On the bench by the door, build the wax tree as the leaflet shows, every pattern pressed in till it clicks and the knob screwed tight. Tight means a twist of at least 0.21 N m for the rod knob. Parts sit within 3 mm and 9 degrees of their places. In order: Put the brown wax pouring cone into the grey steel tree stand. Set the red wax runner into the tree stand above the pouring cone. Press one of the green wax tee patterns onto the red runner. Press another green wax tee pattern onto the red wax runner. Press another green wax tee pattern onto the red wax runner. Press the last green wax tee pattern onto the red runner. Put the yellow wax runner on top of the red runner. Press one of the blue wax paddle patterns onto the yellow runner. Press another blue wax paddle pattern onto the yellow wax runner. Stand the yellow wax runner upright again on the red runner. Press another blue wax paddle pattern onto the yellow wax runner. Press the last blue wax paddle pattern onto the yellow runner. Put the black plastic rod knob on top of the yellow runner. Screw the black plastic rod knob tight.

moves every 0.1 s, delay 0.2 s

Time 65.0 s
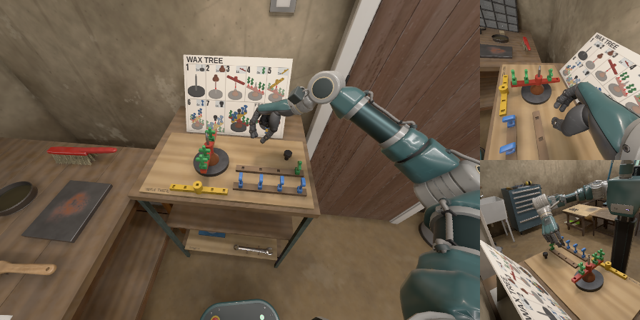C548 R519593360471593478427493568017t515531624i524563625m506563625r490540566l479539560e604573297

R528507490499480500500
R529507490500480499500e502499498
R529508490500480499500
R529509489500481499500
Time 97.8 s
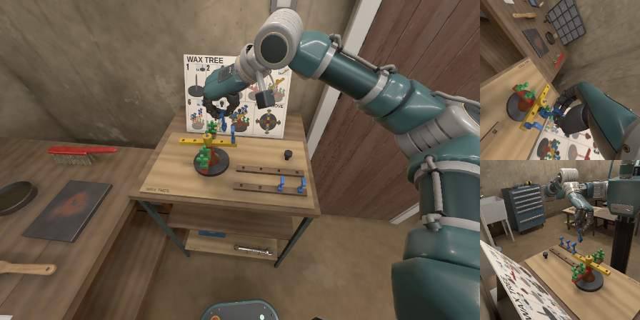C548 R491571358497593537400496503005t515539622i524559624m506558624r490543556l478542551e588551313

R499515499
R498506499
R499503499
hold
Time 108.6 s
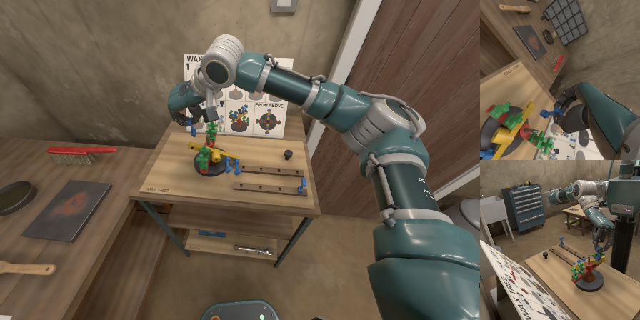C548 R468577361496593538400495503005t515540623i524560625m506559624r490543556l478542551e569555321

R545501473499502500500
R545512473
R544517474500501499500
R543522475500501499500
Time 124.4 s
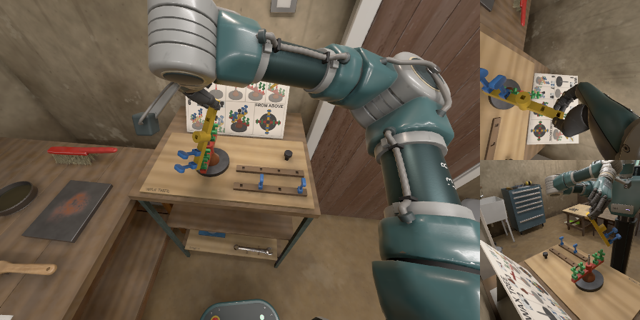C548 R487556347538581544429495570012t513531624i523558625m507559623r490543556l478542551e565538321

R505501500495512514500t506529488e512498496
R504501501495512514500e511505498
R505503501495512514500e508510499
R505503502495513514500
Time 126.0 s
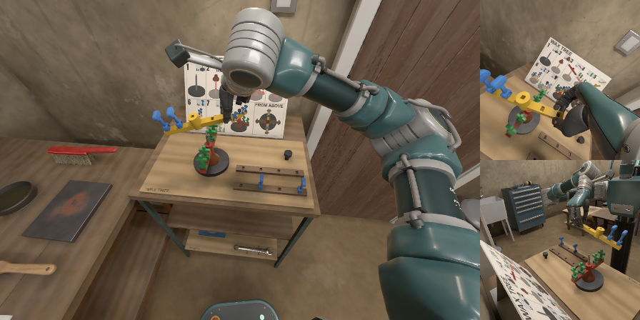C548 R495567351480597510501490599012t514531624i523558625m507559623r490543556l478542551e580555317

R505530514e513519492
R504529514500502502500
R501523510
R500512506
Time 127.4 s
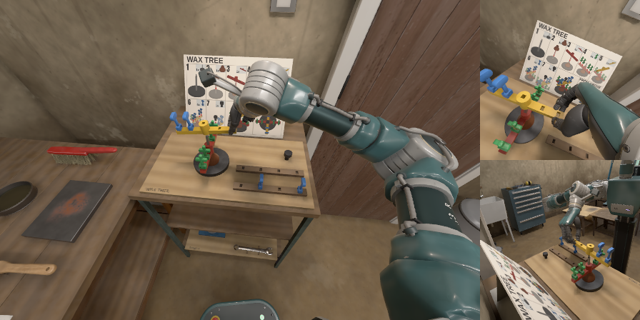C548 R498583360467594508511496599012t515531624i523558625m507558622r490543556l478542551e587567313

R500504501496500507500i498483493m498490496
R501505500497500506500
R500503500498500505500
R499502499
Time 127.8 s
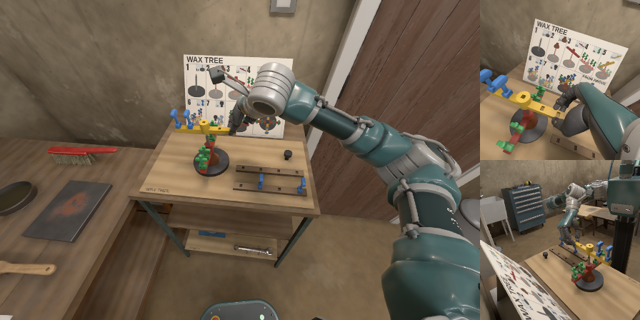C548 R498584361459591503512502599012t515531624i524558626m506559623r490543556l478542551e589570311

hold
R499500499500500501500
R499500499
hold
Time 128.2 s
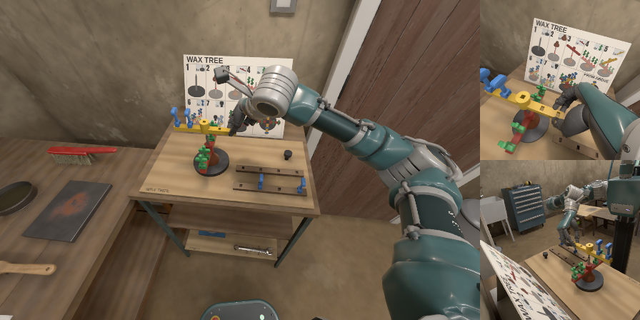C548 R498585361456590502511503599012t515531624i525558625m505559623r490543556l478542551e590571310

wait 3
Rt506530488m500490496
hold
hold
R499499499500500499500
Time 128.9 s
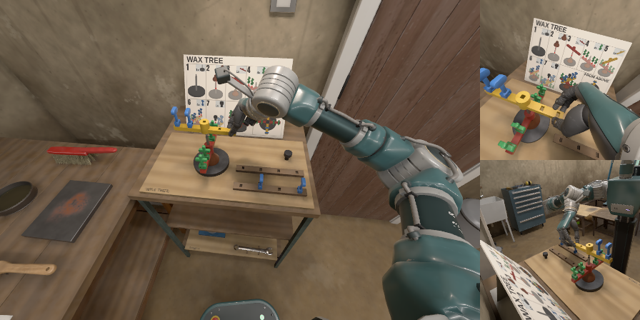C548 R498585361455589502511503599012t515531624i525558626m505559623r490543556l478542551e590572310

R499499499500501498500
R499499498499502497500
R499500498499502497500
hold
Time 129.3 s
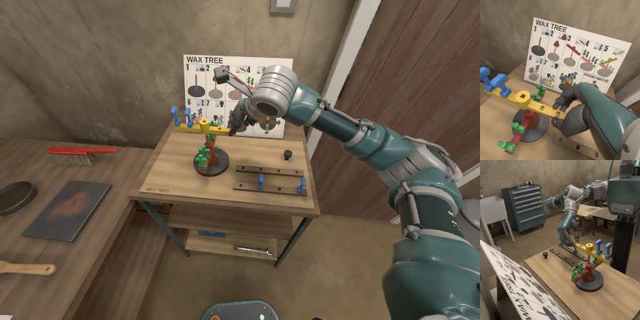C548 R498585361457590502512503599012t516531624i525558626m506559623r490543556l478542551e590571310

R499502499500501499500
R499504499
R499506499
R499505499i495482492
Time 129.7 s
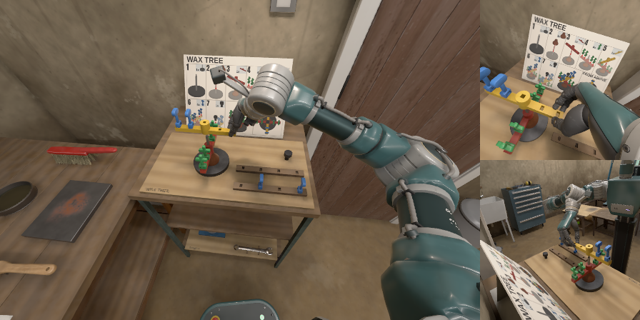C548 R498586361459591502514504599012t516531624i525558626m506559623r490543556l478542551e589571311

R499504499
R499502499
R499501499
hold
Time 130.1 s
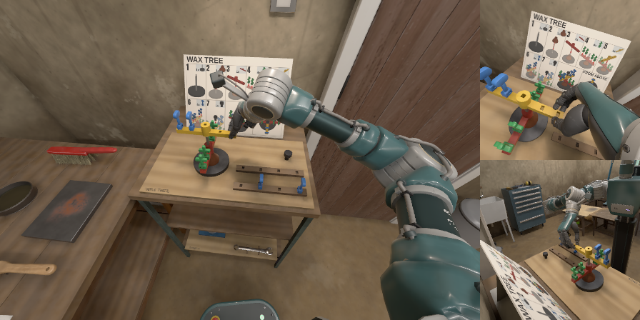C548 R498588361460591502514504599012t516531624i524558626m506559623r490543556l478542551e589572311

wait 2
R499500499501500500500
R499501498501499500500
R499502498502499500500
R499502499502499501500
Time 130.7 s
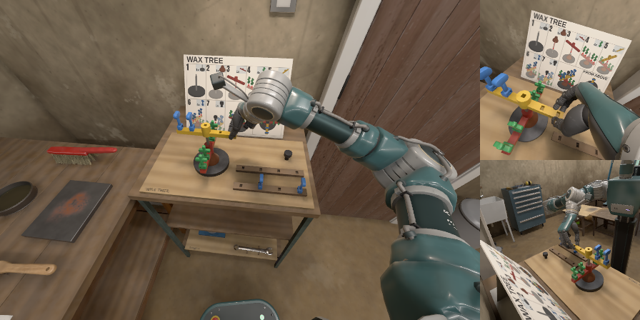C548 R498589361460591502514504599012t515531624i524558626m506559623r490543556l478542551e589572311

R499502499501499501500
R499503499
R499503499
R499504499
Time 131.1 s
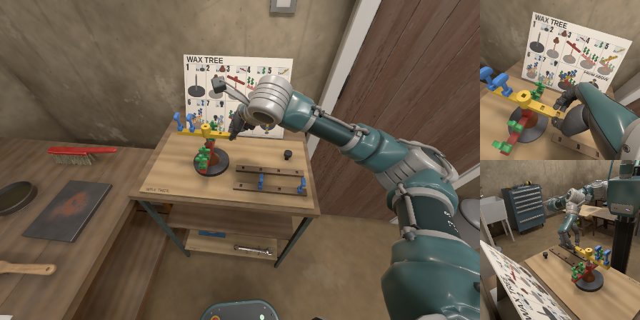C548 R498590361459591503513502599012t516531624i524558626m506559623r490543556l478542551e590573310

R499504499
R499504499
hold
R499501499
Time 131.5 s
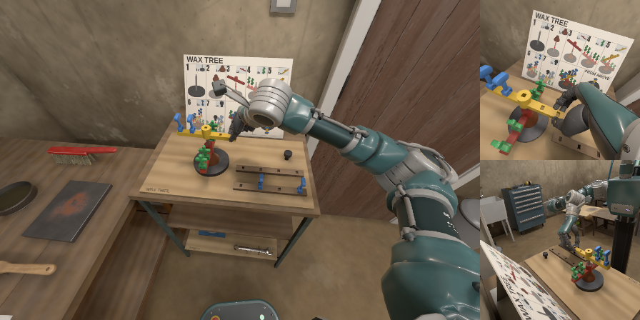C548 R498591361459591503512502599012t516531624i524558626m506559623r490543556l478542551e590574309

hold
hold
hold
R499503499501499500500
R499507499
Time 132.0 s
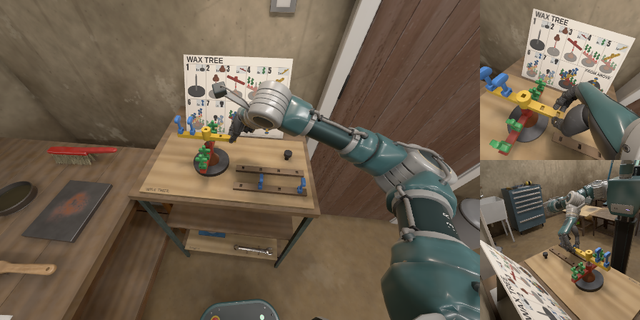C548 R498592361459591503512502599012t515531624i524558626m506559623r490543556l478542551e590574309

R500510499500499500500
R500509500500499500500
R499508501500498500500
R499508500e503500498
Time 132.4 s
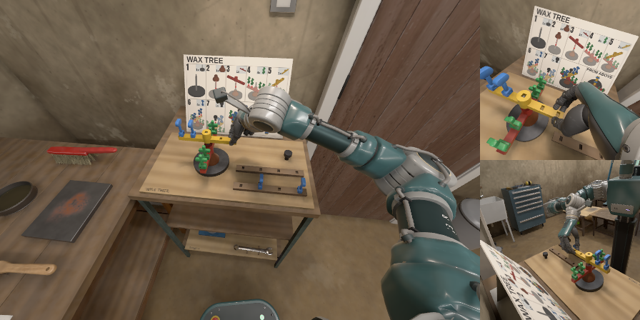C548 R498595361459591503511502599012t516531624i524558626m506559623r490543556l478542551e590576308

R499507500501499500500
R499504500501499500500
R499502499
hold
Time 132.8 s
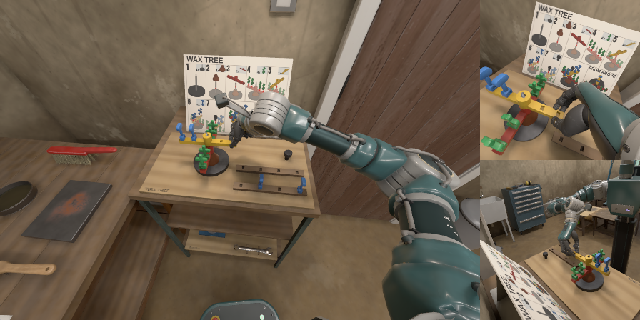C548 R498598362459591503509501600012t516531624i524558626m506559623r490543556l478542551e591576308

hold
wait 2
R499500499t502515496i498490497m500495498
Rt499500500i500499500m500499500
Rt500499500i500501500m500501500
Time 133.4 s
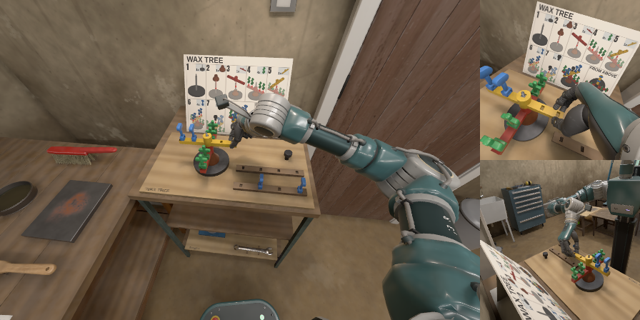C548 R498599362459591502508501600012t516531624i524558626m506559623r490543556l478542551e592576308

Rt500499500i500502500m500502500
Rt500499500i500502500m500503500
Rt500498500i500503500m500503500
Rt500494500i500509500m500508501r500498503l500498503
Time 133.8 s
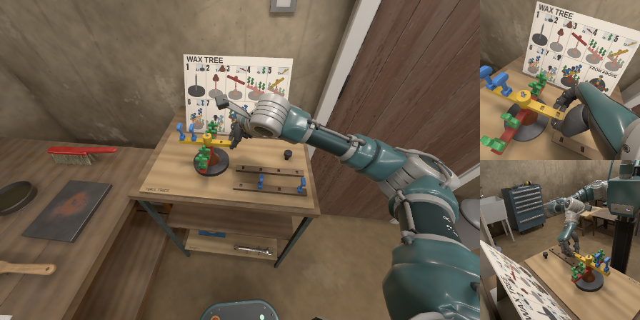C548 R498599362459591503509501600017t515529624i524561626m506561624r490543556l478542551e592577308

Rt500496500i500508499r500497504l500499503
Rr500498506l501498506
Rl501500504
Rm500500501r500500502l500500503
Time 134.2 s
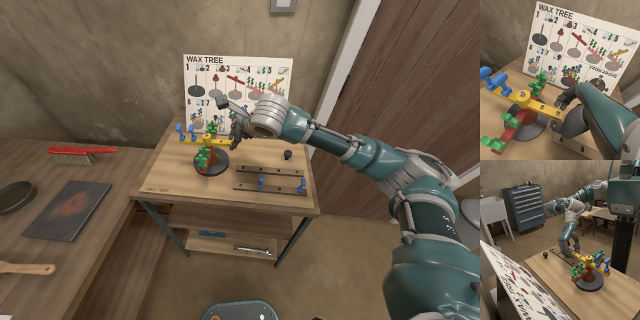C548 R498599362459591502509501600029t515524624i524568625m506568625r490540559l478541553e592577308

Rm500500501r500500502l500500502
Rr500500502
Rr500500502
Rr500500502l500500501
R499498499r500500502
R499489498
R499480496500499499500t500503500i500498500m500497500l501499501
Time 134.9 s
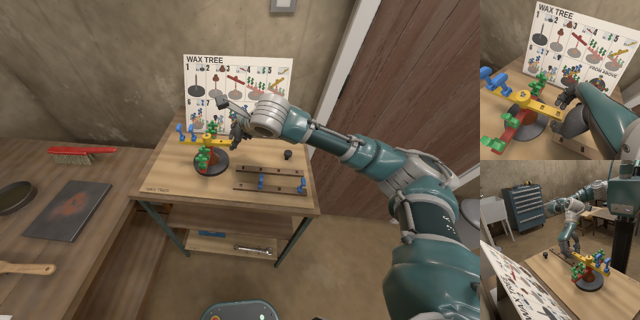C548 R498599362459591503509501600030t515524624i524569625m506569626r490540565l478540558e592577308

R501476493501496498500t500505500i500496500m500495500
R503479490503493497500t500505500
R506487489505489495500t500501499i499500500m500499499
R506494489507485493500t500505499i499498500m500497499r500500499l500500499
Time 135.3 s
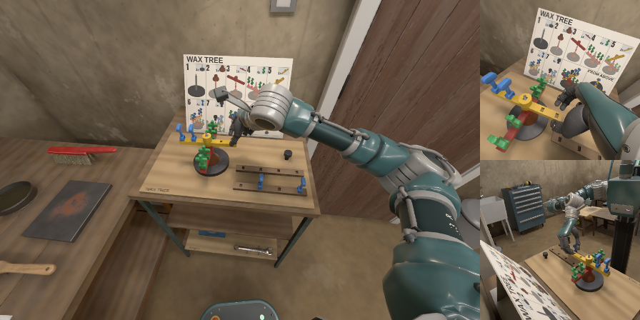C548 R498593360460592502506501600026t515526624i524568625m506566626r490540566l479539560e591574308

R506500489507483492500t500501500i500498500m500499500r499500500l499500500
R505501489507482493500t500502500i500499500m500499500r500500499l500500499
R506502489507482493500t500507498i500497499m500497499r500501498l500500498
R506502489508483493500t500499500i500499500m500501500r500500501l501500500
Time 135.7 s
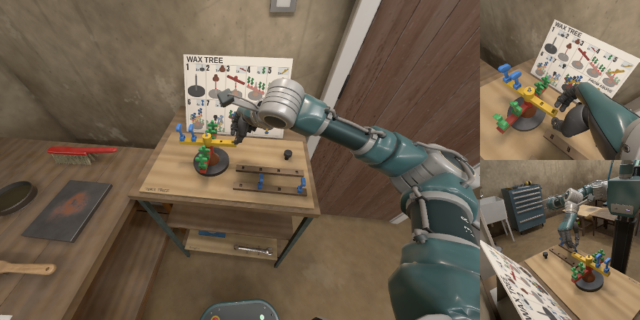C548 R501590357468595503487492599018t515531624i523565625m506563625r490540566l479539559e596571306

R506502488508483492500r500500501
R506502488508483492500
R506503488507482492500t500498501
R506504488507482493500e512494488
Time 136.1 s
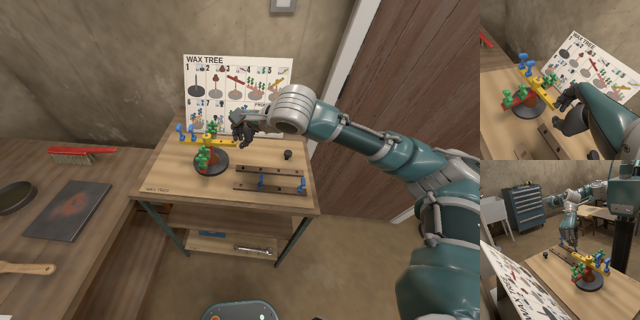C548 R504591353476597506463485592017t515531624i523564625m506563625r490540566l479539559e601571302

R506504489507483493500
R507504488507483493500
R507505488507483492500
R507505488508482492500
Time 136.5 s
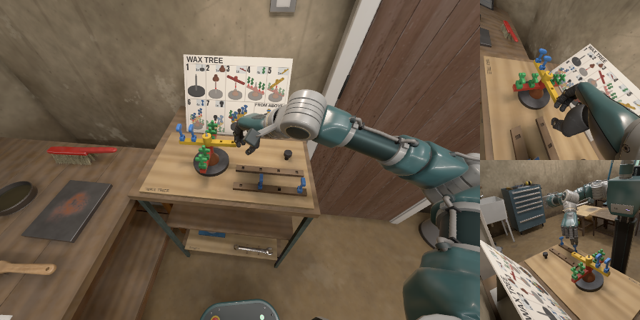C548 R507592349485598512440481578019t515529624i523564625m506564625r490540566l479539559e606569297

R506504488508482492500
R507505487507483493500
R507505487507483493500
R507506487507483492500
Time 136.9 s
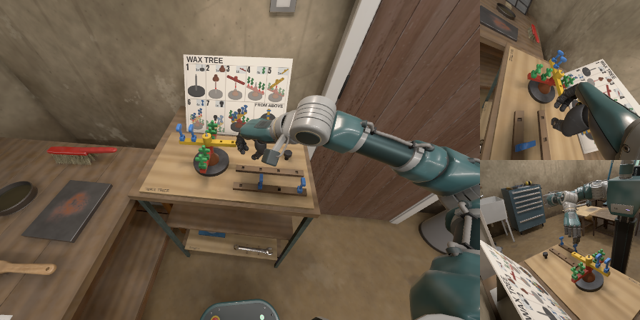C548 R510594344492598520421482559019t515529624i523564625m506564625r490540566l479539559e610568293

R507506488507483492500
R507507488507482492500
R507508487507482493500
R508509486507483493500
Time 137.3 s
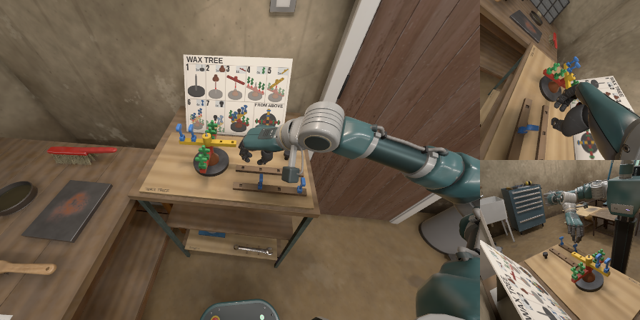C548 R514597340497596528408486537019t515529624i523564625m506564625r490540566l479539559e613567289

R508510486506486494500
R508512487505489495500
R505511490503494497500
R503509494
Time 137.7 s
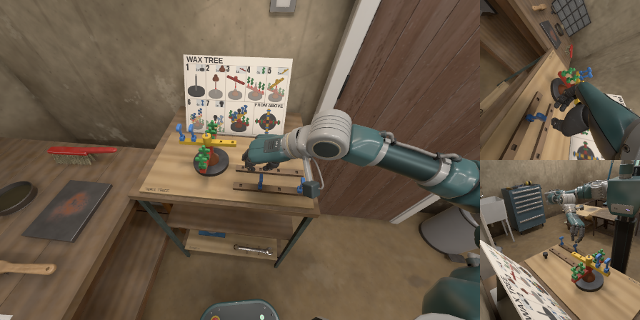C548 R517600336498593537401493513019t515529624i523564625m506564625r490540566l479539559e616566284

R501505497
hold
hold
R498500499
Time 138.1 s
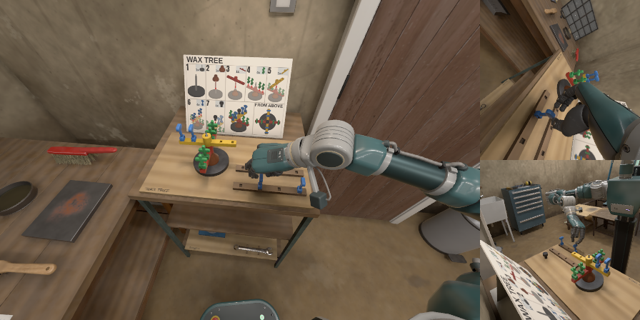C548 R519604333499592539400495508019t515529624i523564625m506564625r490540566l479539559e618567281

hold
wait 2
R499504499
R499509500t500503500i500498500m500498500
R499513500t500504499i500499500m500499500
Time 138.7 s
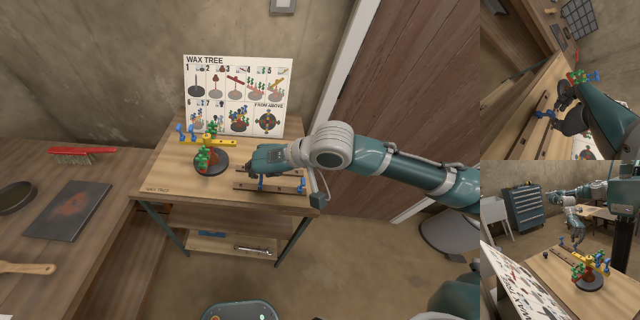C548 R519604333499592539400495508019t515529624i523564625m506564625r490540566l479539559e618567281

R499512499t501510497i500496499m500496498r500500498l500500499
R499508498t500502500i501500500m500499500r499500500l500500501
R499503499500500500500t500505499i500498500m500498500r500500499l500500499
R499500499t501508498i499496499m500496499r500500497l500500497
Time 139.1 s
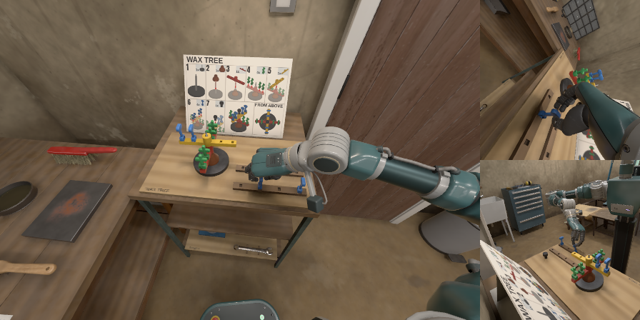C548 R519609333498592539400495508013t515534623i523562625m506562625r490540566l479539559e618568280

Rt501513496i499493498m500493498l501500497
Rt501515494i499492497m500492497r500500497l501501497
R499498499i499492497r500500497l501501498
R499494499t501515494i498491497m499492496l500501498
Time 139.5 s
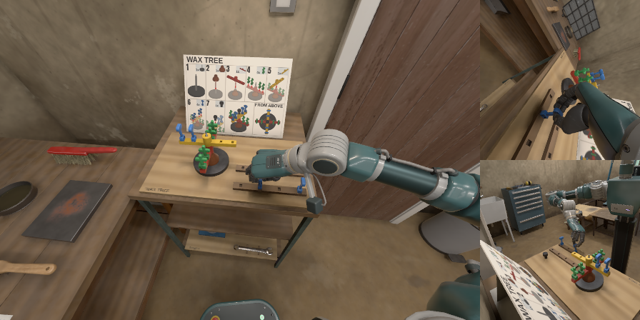C548 R519609333498592539400495508006t516539623i523560625m506560624r490540563l479539557e618569280

R498487500r500500497l500500498
R495479504r500501497l500500498e496491508
R490472510m500492497l500501498
R483468519500499500500
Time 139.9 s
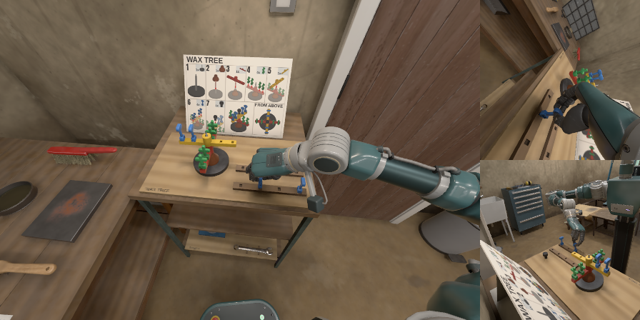C548 R519607333498592539400495508005t515539623i523559625m506559624r490540560l479540554e618568281

R477466525r500501498l500501499
R474466529499499500500
R473467530
R473470531500499500500r499501499l500501499
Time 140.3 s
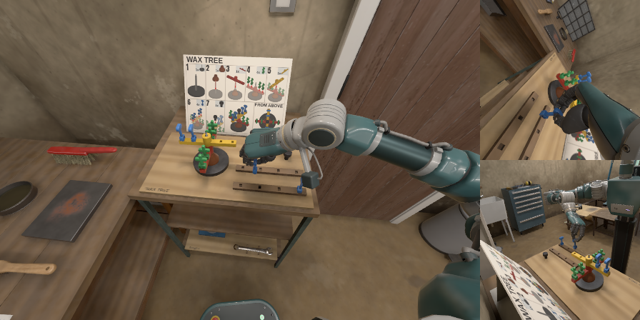C548 R513595340498592538400495507005t515539623i523559625m506559624r490541557l478541552e612565290

R473474531
R476482527
R480491521
R488500512
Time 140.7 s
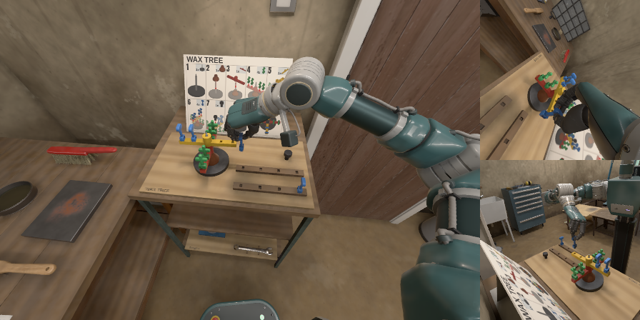C548 R503583353498593537400495506005t515539623i523559625m506559624r490542556l478542551e600562304

R495503505
R499503501
R499502500
R498501499
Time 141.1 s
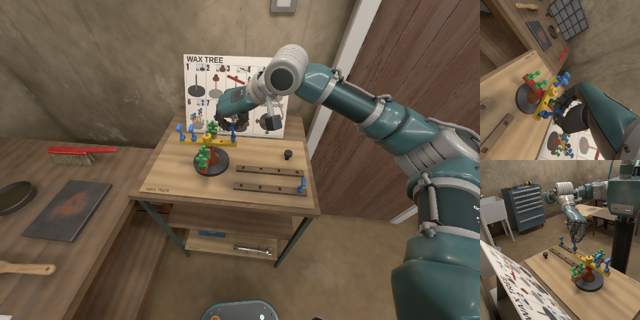C548 R498582359498593537400495506005t515539623i523559625m506559624r489542556l478542551e594561309

R498500499500500499500
hold
hold
hold
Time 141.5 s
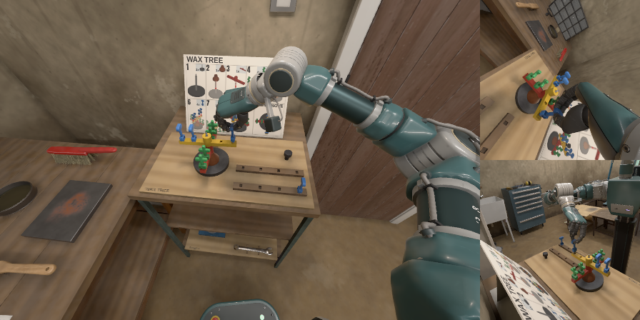C548 R498582360498593538400495506005t515539623i523559625m506559624r489542556l478542551e593562309

R500500498501496501500
R500500497501494503500e505502496
R500501498501495502500
R500502499
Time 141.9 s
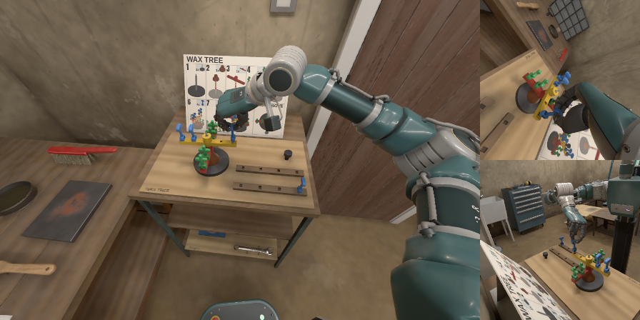C548 R498582360497592538400495504005t515539623i523559625m506559624r489542556l478542551e594562309

R498503500
R498503501
R498503500
R499504499
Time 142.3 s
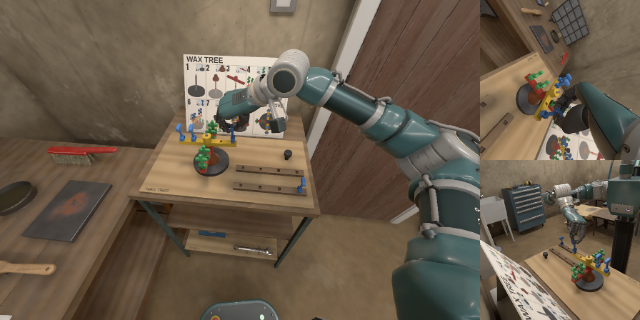C548 R498583360494592539400494500005t515539623i523559625m506559624r489542556l478542551e595562308

R499504498
R500504498
R499504498
R499504499
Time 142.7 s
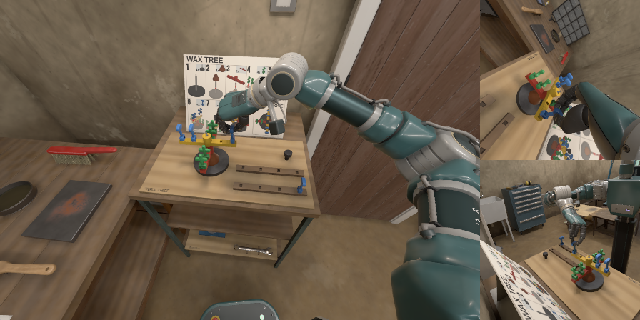C548 R498585360494592538400493500005t515539623i523559625m506559624r489542556l478542551e594563308

R499504499
hold
R499501499
R499499500500499500500
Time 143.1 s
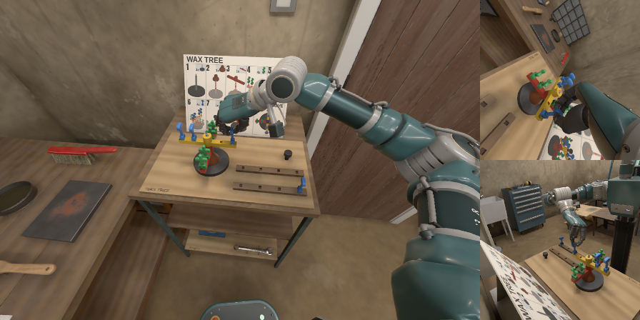C548 R498586360494592539400493500005t515539623i523559625m506559624r489542556l478542551e595564308

R499497500t501515494i500492498r500501500
R499495500500498500500
hold
hold
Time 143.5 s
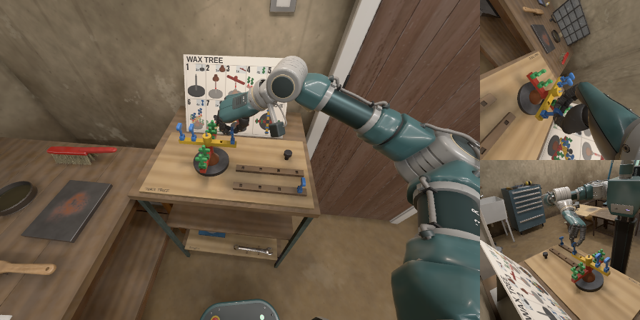C548 R498586360493592539400493499005t515539623i523559625m506559624r489543556l478542551e595564308

R499499499
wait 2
Rt500508497i499496499m499496498
Rt500501500i500500501m500499500
Rt500499500i500501500m500501500
Rt500499500i500502500m500502500
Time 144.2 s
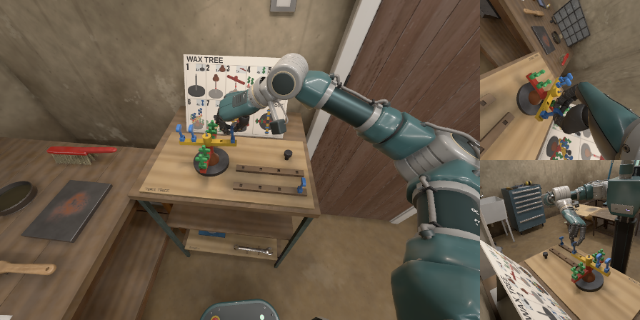C548 R498585360493592538400493498006t515538623i524559626m506559625r490543556l478542551e594563308

Rt500498499i500502499m500502499
Rm500502500
Rt500499500m500501500
hold
hold
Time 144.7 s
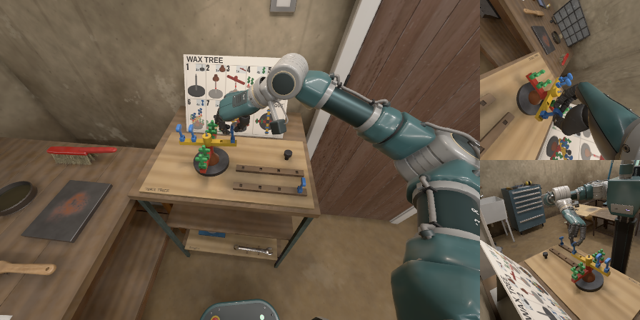C548 R498585360493592538400493498011t515536623i524562625m506562624r490543556l478542551e594563308

hold
R499490499
R501482498t500499500i500501500
R510480493t500498500i500502500m500501500r500499502l500499501
R521487486500501500500t500496501r500500504l501498505
